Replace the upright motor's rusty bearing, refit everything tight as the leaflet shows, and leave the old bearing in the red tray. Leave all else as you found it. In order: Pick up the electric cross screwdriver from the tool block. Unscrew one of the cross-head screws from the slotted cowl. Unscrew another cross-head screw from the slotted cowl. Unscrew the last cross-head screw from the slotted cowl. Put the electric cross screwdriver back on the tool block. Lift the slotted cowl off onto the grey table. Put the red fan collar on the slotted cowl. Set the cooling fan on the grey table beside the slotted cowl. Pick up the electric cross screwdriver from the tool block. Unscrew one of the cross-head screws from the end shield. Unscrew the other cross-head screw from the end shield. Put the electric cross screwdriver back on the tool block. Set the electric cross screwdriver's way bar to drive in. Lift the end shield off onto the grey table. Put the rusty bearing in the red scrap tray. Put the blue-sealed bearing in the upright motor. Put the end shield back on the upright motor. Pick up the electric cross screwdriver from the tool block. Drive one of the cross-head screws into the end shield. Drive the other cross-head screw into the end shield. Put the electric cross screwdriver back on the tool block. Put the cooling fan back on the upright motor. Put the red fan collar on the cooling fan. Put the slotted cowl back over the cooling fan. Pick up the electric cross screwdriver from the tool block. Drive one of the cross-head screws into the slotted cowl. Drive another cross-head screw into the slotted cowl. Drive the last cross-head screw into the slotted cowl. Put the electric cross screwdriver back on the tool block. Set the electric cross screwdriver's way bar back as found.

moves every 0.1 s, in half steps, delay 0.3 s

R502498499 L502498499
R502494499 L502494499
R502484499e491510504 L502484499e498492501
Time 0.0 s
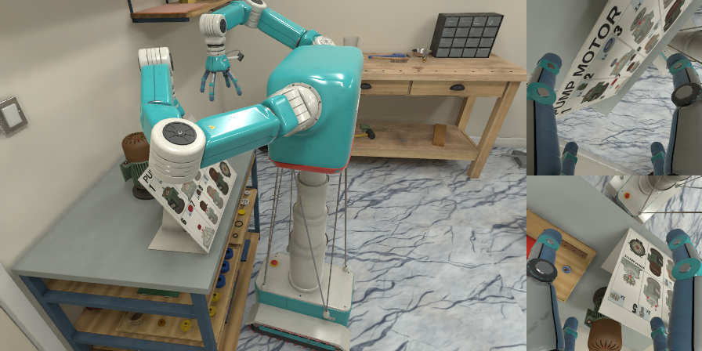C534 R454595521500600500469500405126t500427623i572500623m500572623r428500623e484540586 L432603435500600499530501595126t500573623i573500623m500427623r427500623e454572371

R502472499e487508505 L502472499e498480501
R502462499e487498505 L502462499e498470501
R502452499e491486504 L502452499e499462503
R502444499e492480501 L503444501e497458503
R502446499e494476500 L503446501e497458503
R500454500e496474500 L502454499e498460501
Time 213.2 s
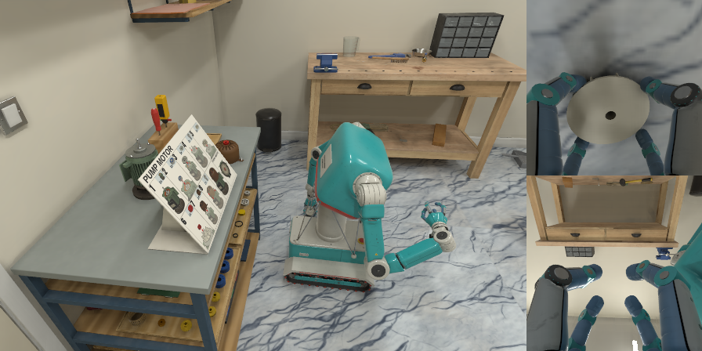C534 R684742523517500599430429512038t500474623i525500623m500526623r474500623e609774468 L570879680500600500581500558075t500543623i544500623m500455623r456500623e579754678

R505486502492500501500 L500476500t500497500m500505500e502480529
R508476504484500504500 L504458500500498500500
R514460508472500504500 L508430504
R521444511460500507500 L519410506496496501500m500505500
R526432514450498508500 L542410504488492502500t500496500
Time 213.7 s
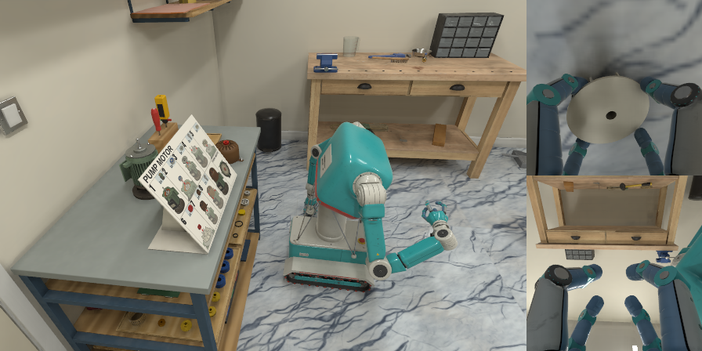C534 R684740524517504599431429514038t500474623i525500623m500526623r474500623e611772466 L571877680500600500581500558073t500543623i542500623m500457623r458500623e580751681

R530424517444498510500 L567420507482488503500
R530422517442500511500 L586434506479486501500
R532420518441500509500 L595442507477484502500t500496499
R532422522441500509500e627352521 L597446508477484500500t500496499
R531428531441502509500e614354549 L597446508476484498500m500505499
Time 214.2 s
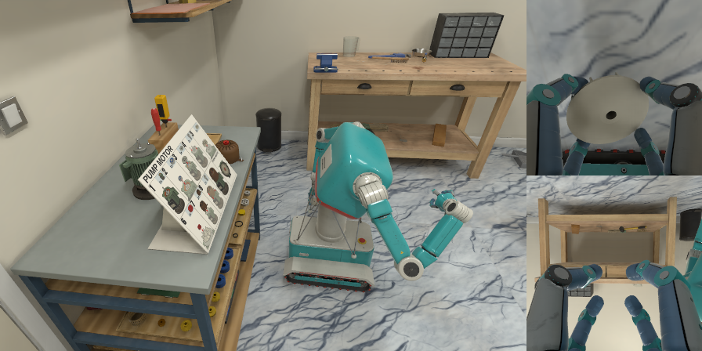C534 R690727526514542589435436541038t500474623i525500623m500526623r474500623e638754452 L580856681499600493578505562072t500543624i542500623m500458623r458500623e591733702

R528434545441500507500e599346563 L595444509476484498500t500496499
R526448563441498509500t500497500i503500500m500503500r497500500e578338571 L595446509477484500500
R522462581445500508500e557342590 L595446509478486498500
R519478596451500506500e540358607 L597446508477486496500m500501500
R515494603457498505500e525380617 L593446510477484496500t500499500
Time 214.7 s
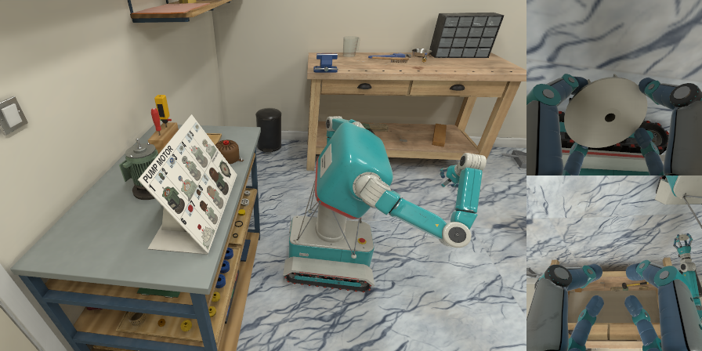C534 R699709533508585553440462571038t500474623i525500623m500526623r474500623e670713458 L606840682501596471568520570067t500541623i542500623m500460623r458500623e606718713

R512506596466500506500e511406615 L594446505475484496500m500500501
R507506587472500504500e500426609 L594442501474484495500
R506504566479500501500e494448588 L590440494472486493500t500500501m500499500
R504502544487500500500e495470562 L587440487469486492500m500499500
R501498521494500500500e497486531 L585438477466486489500
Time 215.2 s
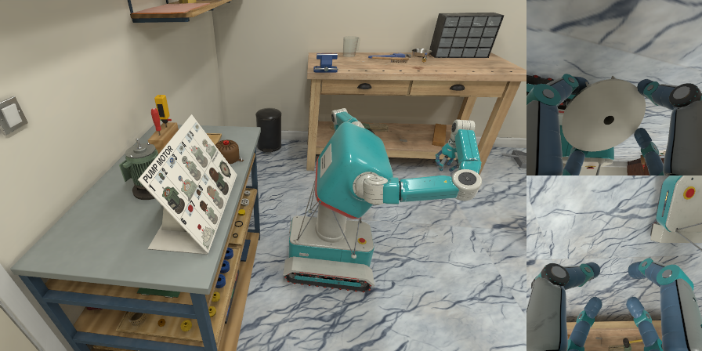C534 R704705556501599511442491581044t500471623i528500623m500529623r471500623e680678487 L632826683508587452559535573066t500540623i542500623m500461623r458500623e614708715

R499498509e500496511 L580436468463486488500t500501500m500499500
Re502500499 L574436459461486487500m500499500
L569436451458488484500
L564434442455490483500t500501500m500499500
L556436434457490482500
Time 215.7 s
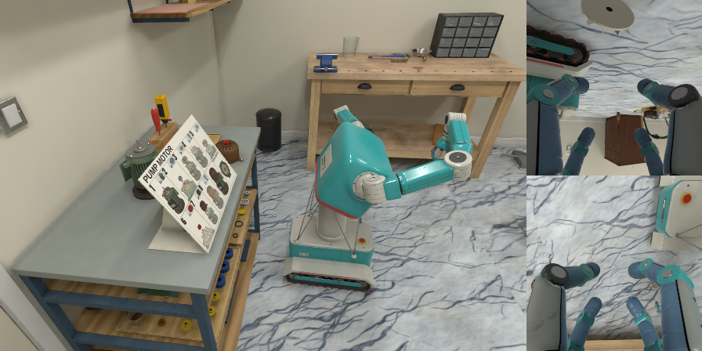C534 R706706566500600500442500582044t500471623i528500623m500529623r471500623e679670502 L656809678522568430553552567067t500540624i542500623m500460623r458500623e616705716

L549438426456490480500
L543438422454492479500
L537440418454494479500
L532440413454494479500
L529442412456494478500
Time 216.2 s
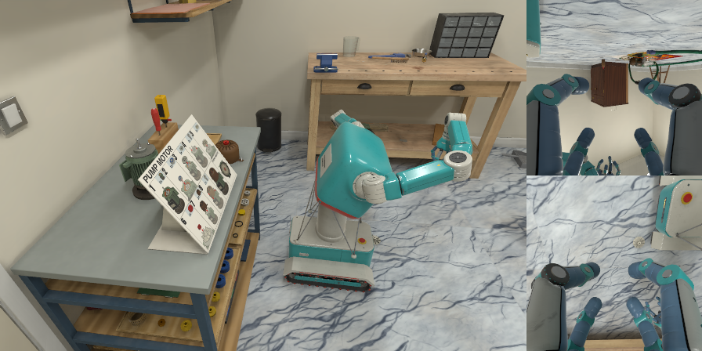C534 R706706566500600500442500582044t500471623i528500623m500529623r471500623e679670501 L673791661538531413556567548069t500541623i542500623m500459623r458500623e612715714

L530442408456494478500
L530442408455494476500
L530440408455494476500
L530440410455494476500
L530442410457496476500
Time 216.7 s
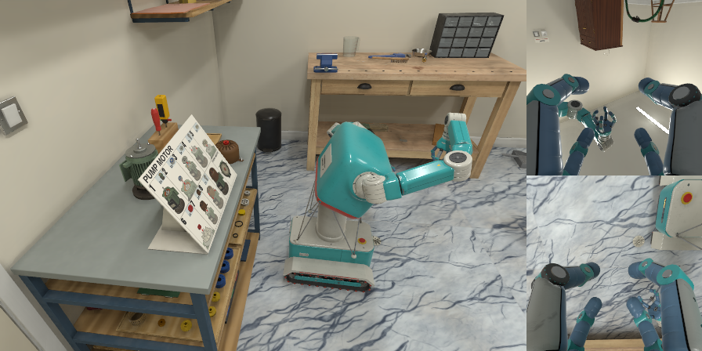C534 R706706566500600500442500582044t500471623i528500623m500529623r471500623e679670501 L683774638544484412568570522069t500541623i542500623m500459623r458500623e608735707

L530440408457496476500
L530438408459494475500
L530440408459494475500
L529440406458494473500
L530438408458496473500
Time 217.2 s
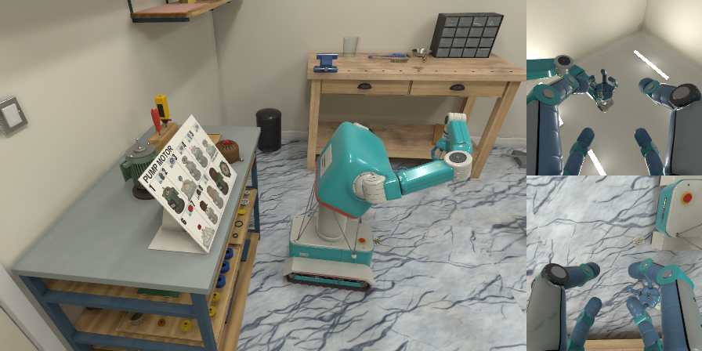C534 R706706566500600500442500582044t500471623i528500623m500529623r471500623e679670501 L691757614539440430582557498069t500541623i542500623m500459623r458500623e613762686

L530436408458496473500
L530438410460494474500
L531436407460494472500
L527440413462496474500
L522446423466496477500
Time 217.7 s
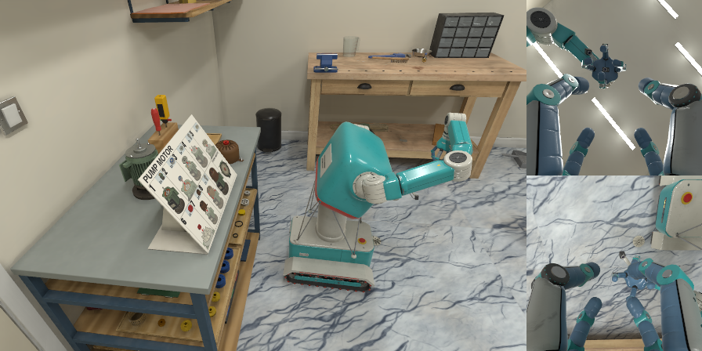C534 R706706566500600500442500582044t500471623i528500623m500529623r471500623e679670501 L699741590523410463594531484069t500541623i542500623m500459623r458500623e629778652

L519458442474496482500
L512472463485498489500
L506482481492500495500
L502492493
hold
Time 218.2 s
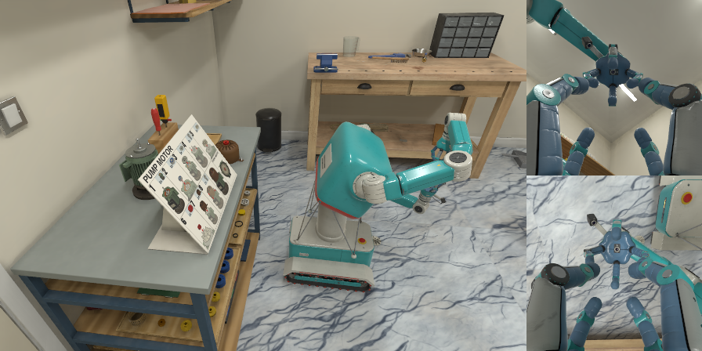C534 R706706566500600500442500582044t500471623i528500623m500529623r471500623e679670501 L705727569503400496599503483069t500541623i542500623m500459623r458500623e650773619

hold
L498496501
B500500502
B499500508
B498500517
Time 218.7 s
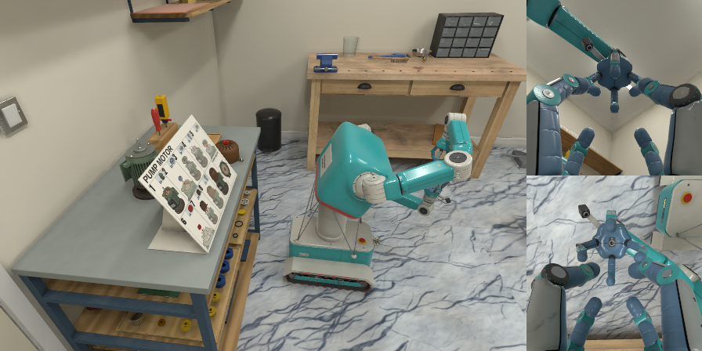C534 R706706566500600500442500582044t500471623i528500623m500529623r471500623e679670501 L706725567500400500599500483069t500541623i542500623m500459623r458500623e653771615

B498500527
B497501536
R499498503 L499498503500498500500 B496502543
B495504550
B494506558
